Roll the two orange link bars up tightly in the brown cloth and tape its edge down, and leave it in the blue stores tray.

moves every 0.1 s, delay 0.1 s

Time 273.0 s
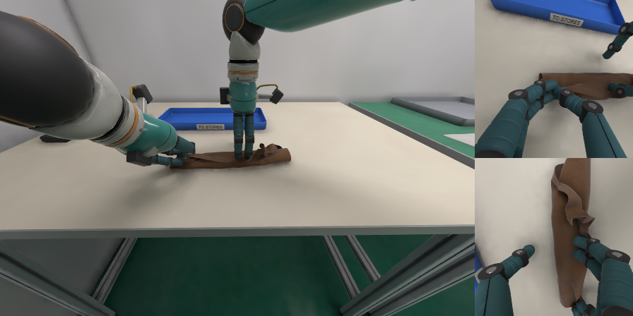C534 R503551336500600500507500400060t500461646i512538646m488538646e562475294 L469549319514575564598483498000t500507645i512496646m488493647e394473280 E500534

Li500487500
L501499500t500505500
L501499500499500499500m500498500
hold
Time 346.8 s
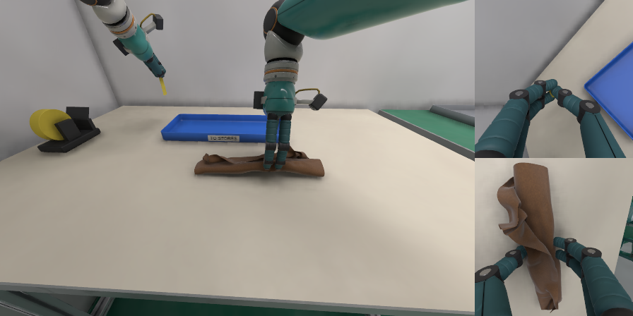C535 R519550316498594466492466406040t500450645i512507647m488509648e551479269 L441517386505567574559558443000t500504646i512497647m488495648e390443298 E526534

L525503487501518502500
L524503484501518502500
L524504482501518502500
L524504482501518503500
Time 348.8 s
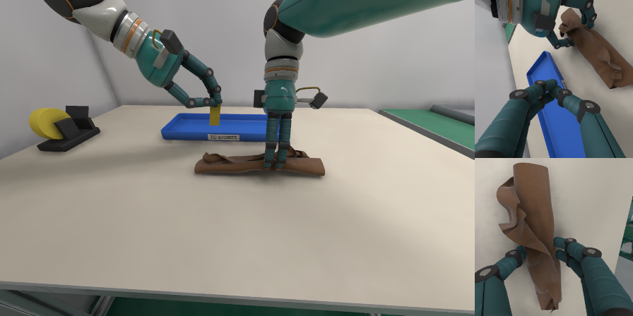C535 R519549316498594466492466406040t500450645i512507647m488509648e552479269 L487524337571566525456569442000t500504646i512497647m488495648e392439299 E526534

L514505467502518501500
L514505469502517501500
L509504480501511501500
hold
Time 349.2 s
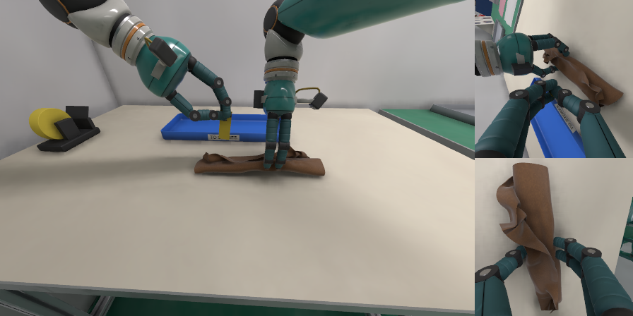C535 R519549316498594466492466406040t500450645i512507647m488509648e551479269 L493527323574566508442570458000t500504646i512497647m488495648e399435302 E526534

L500500499500501500500
hold
hold
hold
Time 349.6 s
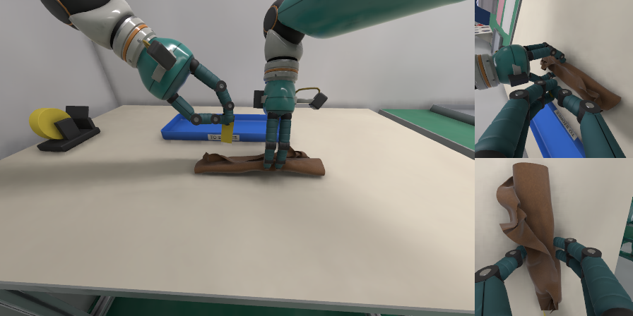C535 R519549316498594466492466406040t500450645i512507647m488509648e551479269 L494527321574567506440570461000t500504646i512497647m488495648e400435303 E526534

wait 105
L504508505
L509516509
L512517509
L515512506
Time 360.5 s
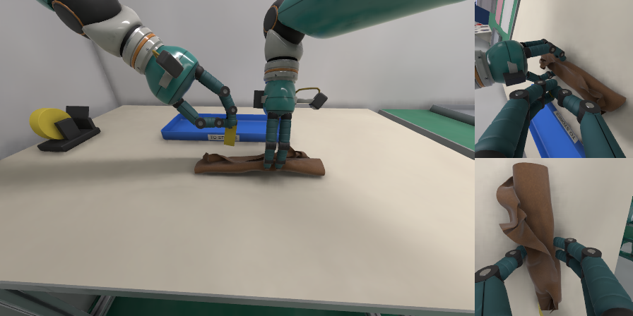C535 R519549316498594466492466406040t500450645i512507647m488509648e551479270 L496530323574567505440570461000t500504646i512497647m488495648e402438306 E526534

L518506502
L518503499
L514502495501500500500
L507502492502500500500
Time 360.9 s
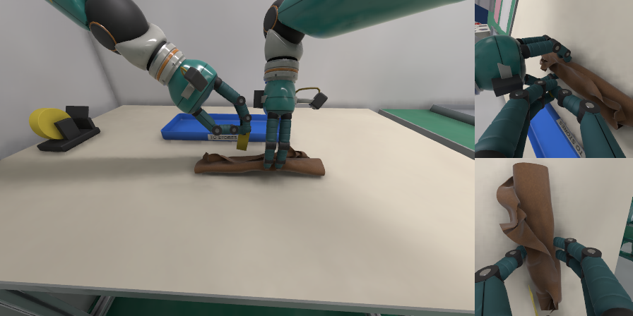C535 R519549316498594466492466406040t500450645i512507647m488509648e551479269 L503534324574567505440570461000t500504646i512497647m488495648e406444310 E526534

L502501490502499499500
L499500490503499499500
L499500494
hold
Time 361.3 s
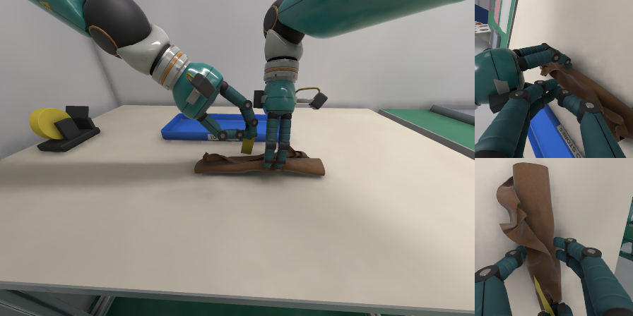C535 R519549316498594466492466406040t500450645i512507647m488509648e551479269 L505535320574566508440571463000t500504646i512497647m488495648e401452309 E526534

L500500500
hold
hold
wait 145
L500503499
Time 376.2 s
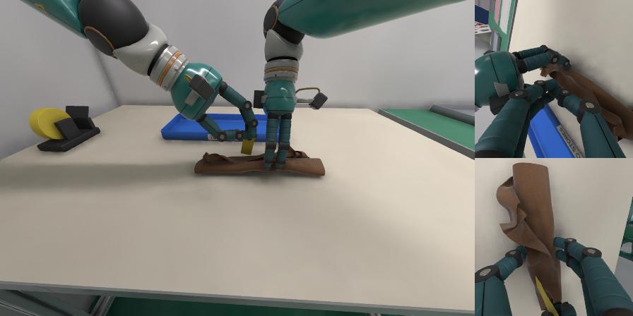C535 R519549316498594466492466406040t500450645i512507647m488509648e551479269 L505535320574566508441571463000t500504646i512497647m488495648e400453309 E526534

L499506497501500500500
L499507496502501500500
L499507495503501500500
L500507493504500499500
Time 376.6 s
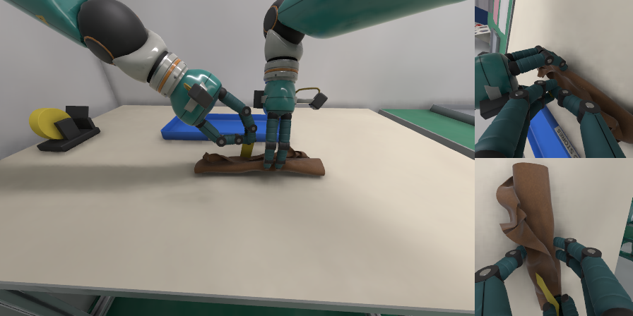C535 R519549316498594466492466406040t500450645i512507647m488509648e551479269 L505537319574566509440572465000t500504646i512497647m488495648e400456308 E526534

L499506492505500499500
L499506492506500499500e490523494
L500506492506500499500e491523494
L499507492505499500500e492522494
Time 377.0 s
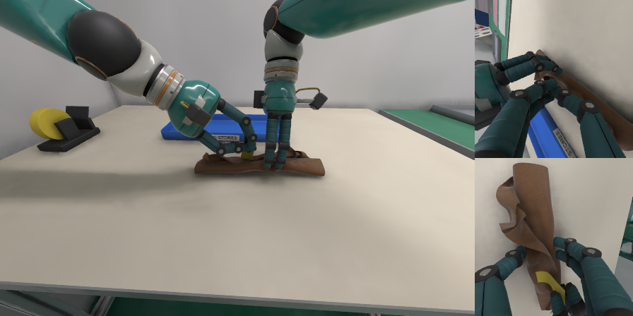C535 R519549316498594466492466406040t500450645i512507647m488509648e551479269 L504540315575565514441575471000t500504646i512497647m488495648e396464307 E526534

L499507493505499500500e494520495
L500507493505500499500e494520495
L500507493505500499500e495520494
L499507494505500500500e495519493
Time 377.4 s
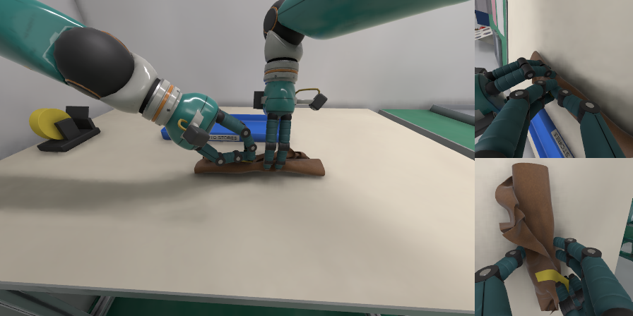C535 R519550316497594466492466406040t500450645i512507647m488509648e551479269 L504543312575563519441577476000t500504646i512497647m488495648e393473305 E526534

L499508495504500500500e495520493
L500510495503500500500e495523492
L500508496503500499500e494523490
Le496514492
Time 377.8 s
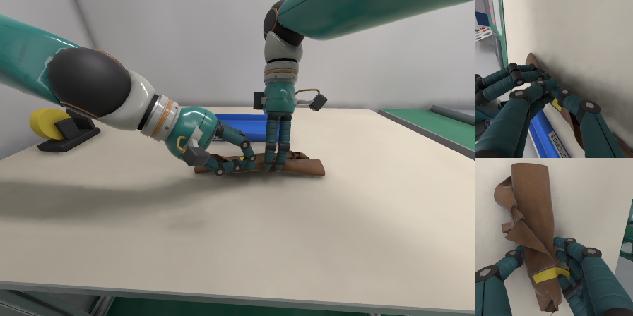C535 R519549316498594466492466406040t500450645i512507647m488509648e551479269 L504546310575562522441579481000t500504646i512497647m488495648e391482301 E526534

L499502499501500500500
L500500500
hold
hold
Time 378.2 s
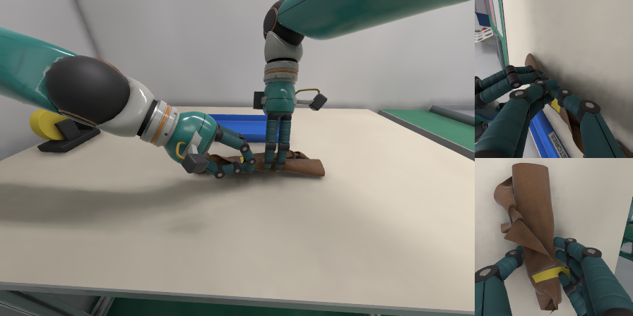C535 R519550316497594466492466406040t500450645i512507647m488509648e551479269 L504547310576561523442579482000t500504646i512497647m488495648e390486299 E526534

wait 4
Lt500492496
Lt500497497i500501498m500503497
Lt500507499i500492499m500494498e499503499
Lt500513500i500487500m500489499
Lt500514500i500488500m500488500
Lt500509500
